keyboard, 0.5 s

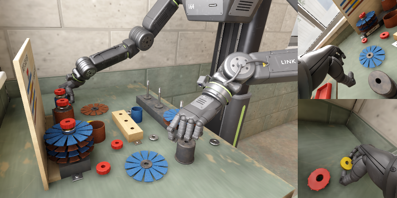R -369 359 773, -12 97 -23, -88 0 48, 30, tips 13 11 91, 13 69 92, 5 37 62, -8 34 56, -18 33 50. L 91 257 363, -14 99 -9, 82 17 54, 30, tips 12 -10 91, 13 -69 92, 5 -36 62, -8 -34 55, -18 -33 50. Base. Camera 358, 1 39 92, 100 -4 0

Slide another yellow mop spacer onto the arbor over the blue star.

R> x9 thumb 1 5 0 index 1 -8 0 L> f1
